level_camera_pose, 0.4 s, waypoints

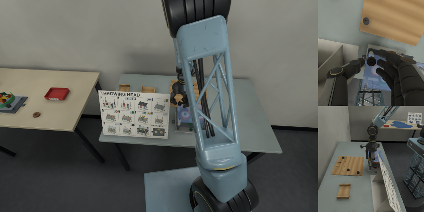R 134 740 614, 0 100 0, 100 0 7, 33, tips 0 -29 176, 30 27 178, 0 27 178, -30 27 178. Base. Camera 1713, 0 79 62, 100 0 0
R533685404500600500600500507033t500500500i500500500m500500500r500500500 B500500500

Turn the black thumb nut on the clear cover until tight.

R533685404500600500600500507011t500506500i500495500m500494500r500495500
